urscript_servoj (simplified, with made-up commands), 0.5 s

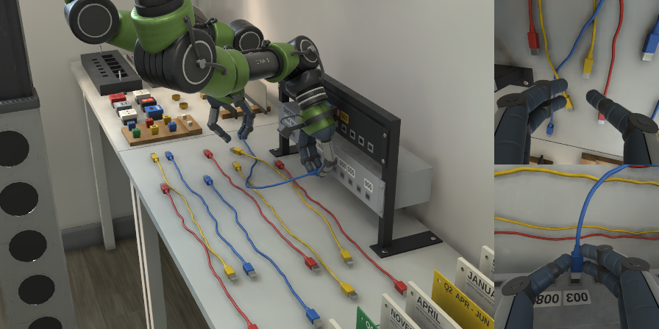R joints -30 7 75 -34 -91 -63, 475 -60 900, 9 10 -99, -14 99 9, 8, tips 0 -13 144, 12 12 146, -12 12 146. L joints -1 -4 86 -1 -111 0, 393 218 885, 18 1 -98, -98 4 -18, 22, tips 0 20 145, 12 -19 147, -12 -19 147. Torso joints 840. Base. Camera -118 -1195 1527, 32 84 -43, 93 -37 -3
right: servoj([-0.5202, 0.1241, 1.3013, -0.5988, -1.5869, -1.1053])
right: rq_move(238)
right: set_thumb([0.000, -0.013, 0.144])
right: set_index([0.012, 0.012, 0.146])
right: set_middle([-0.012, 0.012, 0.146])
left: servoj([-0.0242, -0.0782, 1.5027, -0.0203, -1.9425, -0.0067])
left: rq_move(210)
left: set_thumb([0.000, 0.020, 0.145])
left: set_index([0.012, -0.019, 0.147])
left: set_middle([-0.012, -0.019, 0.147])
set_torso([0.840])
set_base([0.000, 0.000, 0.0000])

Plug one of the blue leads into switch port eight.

right: servoj([-0.4914, 0.1878, 1.2181, -0.6032, -1.5543, -1.1273])
right: rq_move(255)
right: set_thumb([0.000, -0.004, 0.141])
right: set_index([0.012, 0.003, 0.142])
right: set_middle([-0.012, 0.002, 0.142])
left: servoj([-0.0241, -0.0763, 1.4999, -0.0204, -1.9423, -0.0068])
left: rq_move(211)
left: set_index([0.012, -0.019, 0.146])
left: set_middle([-0.012, -0.019, 0.146])
